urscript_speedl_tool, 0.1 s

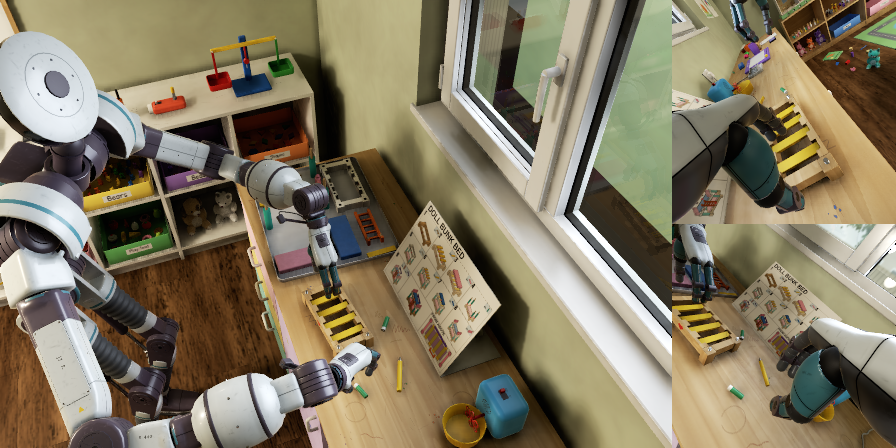R -12 1355 807, 12 98 14, 66 -18 73, 40, tips 22 27 153, 34 88 154, 9 88 154. L -105 1463 1210, 0 100 -7, -41 6 91, 95, tips 21 -2 153, 33 -117 155, 9 -117 154. Base. Camera 1564, -3 71 70, 100 5 0

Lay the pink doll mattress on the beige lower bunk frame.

speedl(in_tool([0.000, 0.000, 0.000, 0.00, 0.00, 0.00]), a=5) # right
rq_move(169) # right
set_thumb([0.000, 0.000, 0.000]) # right
set_index([0.000, 0.000, 0.000]) # right
set_middle([0.000, 0.000, 0.000]) # right
speedl(in_tool([-0.003, 0.233, 0.006, -0.08, -0.04, 0.13]), a=5) # left
rq_move(69) # left
set_thumb([-0.005, -0.036, 0.000]) # left
set_index([-0.001, -0.024, -0.002]) # left
set_middle([0.000, -0.026, 0.000]) # left
set_base([0.000, 0.000, 0.00])
